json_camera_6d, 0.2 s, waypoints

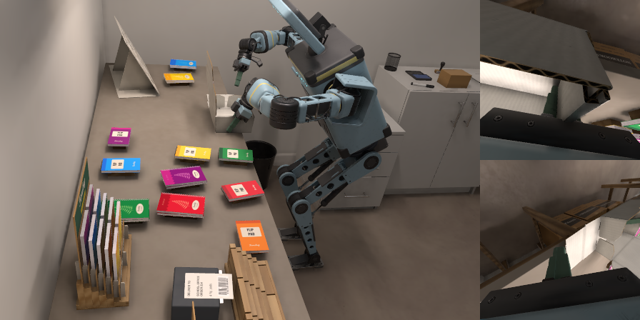R -14 -385 2170, -26 96 -9, 30 -1 -95, 0. L -46 -135 1817, -57 74 35, 20 54 -82, 10. Base. Camera 882, 10 -84 -53
{"right": {"position": [-0.014, -0.385, 2.170], "rotation": [0.917, 0.280, 0.283, 0.298, -0.008, -0.955], "gripper": 0.000}, "left": {"position": [-0.046, -0.135, 1.817], "rotation": [0.797, 0.393, 0.458, 0.202, 0.542, -0.816], "gripper": 0.010}, "base": [0.000, 0.000, 0.000]}

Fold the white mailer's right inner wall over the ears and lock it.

{"right": {"position": [-0.016, -0.385, 2.170], "rotation": [0.918, 0.279, 0.283, 0.297, -0.009, -0.955], "gripper": 0.003}, "left": {"position": [-0.049, -0.132, 1.819], "rotation": [0.775, 0.424, 0.468, 0.203, 0.534, -0.821], "gripper": 0.009}, "base": [0.000, 0.000, 0.000]}
